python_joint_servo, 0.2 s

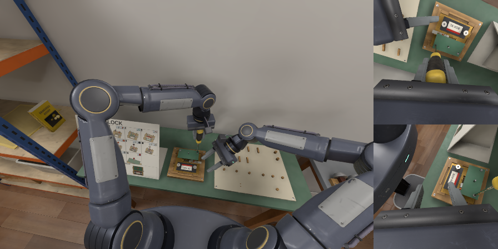R joints 37 46 57 114 -16 52 -87, 346 -38 1016, -31 64 -70, 90 44 0, 52. L joints -6 42 38 89 -41 75 -108, 449 11 1072, 0 0 -100, -25 97 0, 29. Torso joints 578. Base. Camera 51 11 1590, 66 10 -74, 14 -99 0
right.servo_j([0.648, 0.809, 1.002, 1.984, -0.273, 0.911, -1.511])
right.gripper.move(0.052)
left.servo_j([-0.110, 0.725, 0.662, 1.560, -0.716, 1.314, -1.892])
left.gripper.move(0.029)
torso.move(0.578)
base.move(0.000, 0.000, 0.000)

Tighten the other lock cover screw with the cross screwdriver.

left.servo_j([-0.106, 0.729, 0.667, 1.557, -0.713, 1.316, -1.912])
left.gripper.move(0.000)
